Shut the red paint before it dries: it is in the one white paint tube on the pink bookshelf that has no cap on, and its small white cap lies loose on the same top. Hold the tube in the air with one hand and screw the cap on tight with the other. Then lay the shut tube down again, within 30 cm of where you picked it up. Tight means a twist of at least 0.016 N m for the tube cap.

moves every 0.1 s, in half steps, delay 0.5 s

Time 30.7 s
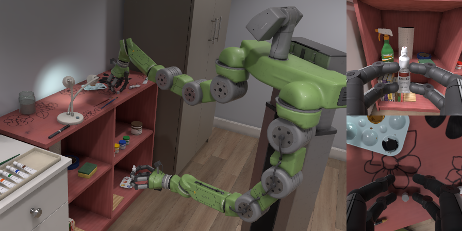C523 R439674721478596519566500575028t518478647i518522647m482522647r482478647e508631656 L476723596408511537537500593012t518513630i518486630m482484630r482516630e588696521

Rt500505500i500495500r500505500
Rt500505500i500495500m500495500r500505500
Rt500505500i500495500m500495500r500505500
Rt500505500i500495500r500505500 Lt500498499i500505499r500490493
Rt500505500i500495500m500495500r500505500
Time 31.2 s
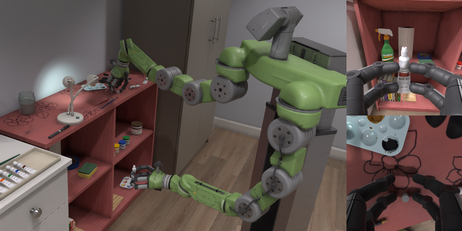C523 R439674721478596519566500575026t518479647i518521647m482521646r482479647e507631656 L476723596408511537537500593012t518513630i518486630m482484630r482516630e588696521

Rt500505500i500495500m500495500r500505500
Rt500505500i500495500m500500499r500501500 Lr500490494
Rt500505500i500495500m500501500
Rt500504500i500495500 Lr500490495
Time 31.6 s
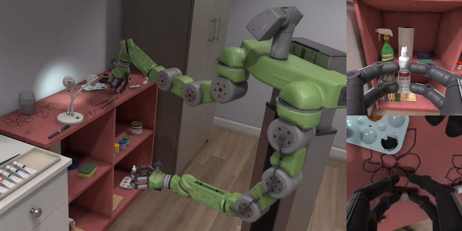C523 R439674720478596519566500575011t518487647i518514647m482515646r482486647e508632656 L476723596408511537537500593012t518514630i518486630m482484630r482516630e588696521

Rt500502498i500496498m500493498r500507498
Rt500505497i500491495m500488496r500512496 Li500505497
Rt500502498i500496497m500493498r500507498
R504494499
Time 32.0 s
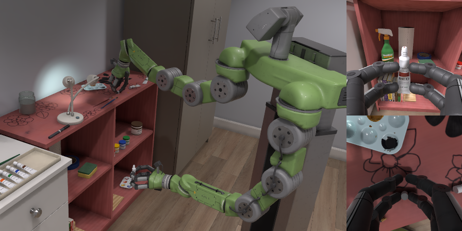C523 R439674720477596519566500575000t518493647i518509647m482514647r482487647e508632656 L476723596408511537537500593012t518514630i518486631m482484630r482516629e588696521

R502472493
R504450480500496500500
R514450441500486500500
R528470402500476500500
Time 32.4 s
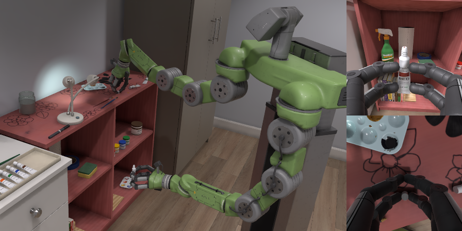C523 R439674720478596519566500575000t518494646i518506646m482513646r482488647e508632656 L476723596408511537537500593012t518514630i518486631m482484630r482516629e588696522

R538490380500472500500
R538498373499472498500
R536510376499472498500e542542429
R536522376497470499500e553524425 Lr500491495e497496503
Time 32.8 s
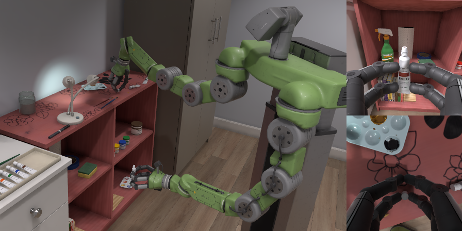C523 R439669719477596519565500576000t518494646i518507646m482513647r482488647e508630656 L476723596408511537537500593012t518514630i518486631m482484630r482516629e588696521

R538534380497470499500e562516422 Le499500503
R536544382497472497500e560528427
R535548383497472497500
R535552383499472498500
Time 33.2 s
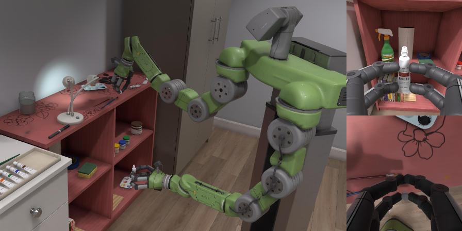C523 R445666697474595516551500586000t518494646i518507646m482513647r482488647e514643644 L476723596408511537537500593012t518514630i518486631m482484630r482516629e588696521

R535552385499470498500e552554442
R535552385497470499500e550554447
R535554385497468499500e551552451 Li500506497e500504500
R535554385497468499500
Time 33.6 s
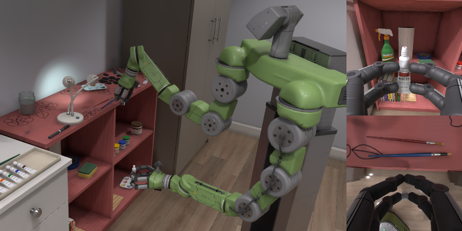C523 R452672672471595510532500595000t518494646i518507646m482513647r482488647e526649628 L476723596408511537537500593012t518514630i518486631m482484630r482516629e588696522

R535554385499468498500
R537552384499468498500
R536546380497470499500 Lr500491496
R536534382497474499500e544538475 Le500498500
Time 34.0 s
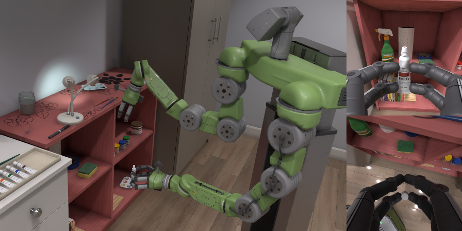C523 R459682648470595504512499599000t518494646i518507646m482513647r482488647e537660615 L476723596408511537537500593012t518514630i518486631m482484630r482516629e588697521

R535524391498478501500e534538482 Le500496500
R531516405498482501500e527532487 Le500496500
R525510424499488498500e516522492 Le498496501
R519508443499492498500
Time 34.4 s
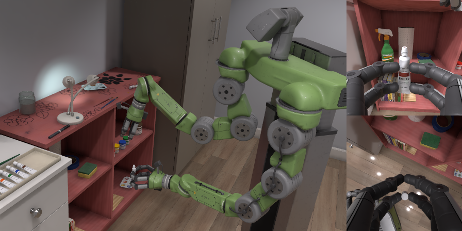C523 R466695621470596497487499599000t518494646i518507646m482513647r482488647e552671604 L476723596408511537537500593012t518514630i518486631m482484630r482516629e588697522

R510502467
R504500488
hold
hold
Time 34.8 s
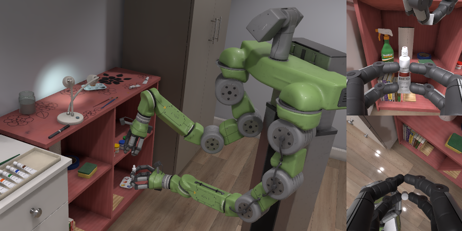C523 R472699602471595493474499597000t518494646i518507646m482513647r482488647e558676601 L476723596408511537537500593012t518514630i518486630m482484630r482517630e588696522

R499506498
R497514497
R495518497499498503500
R495516497
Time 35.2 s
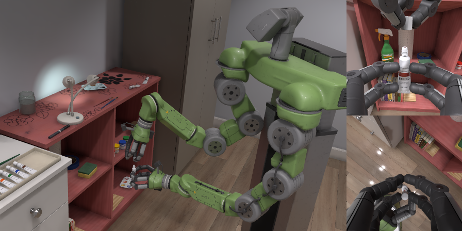C523 R474700594472596492471500596000t518494646i518507646m482513647r482488647e559678600 L476723596408511537537500593012t518514630i518486630m482484630r482517630e588696522

R499514498
R504510499
hold
R504500499
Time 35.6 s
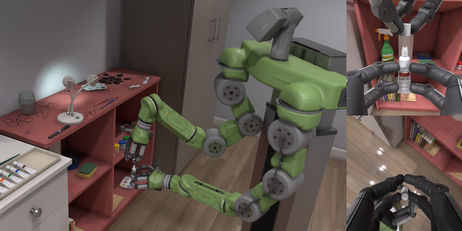C523 R473703594472595491470500595000t518494646i518507646m482513647r482488647e559679600 L476723596408511537537500593012t518514630i518486630m482484630r482517630e588696522

R502500499
hold
hold
hold
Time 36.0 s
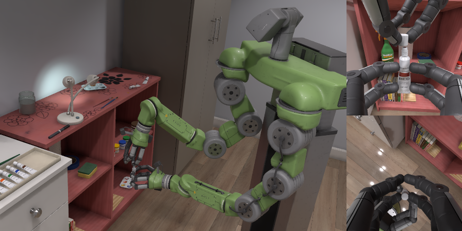C523 R473705594471595491470500595000t518494646i518507646m482513647r482488647e560681600 L476723596408511537537500593012t518514630i518486630m482484630r482517630e588696522

R504498501
R507498502
R507500502
R506504500
hold
R504504499
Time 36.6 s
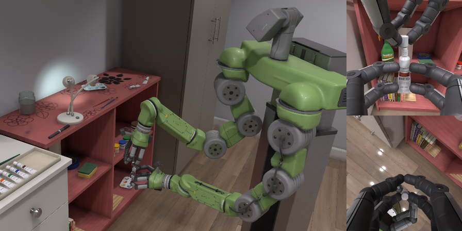C523 R473706594471595491470500595000t518494646i518507646m482513647r482488647e560681601 L476723596408511537537500593012t518514630i518486630m482484630r482517630e588696522

R502504499
R502504499
hold
hold
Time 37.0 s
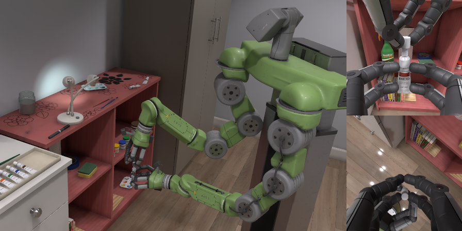C523 R474706594471595491470500595000t518494646i518507646m482513647r482488647e561681601 L476723596408511537537500593012t518514630i518486630m482484630r482517630e588696522

hold
R501500497
R501502497
R501504497
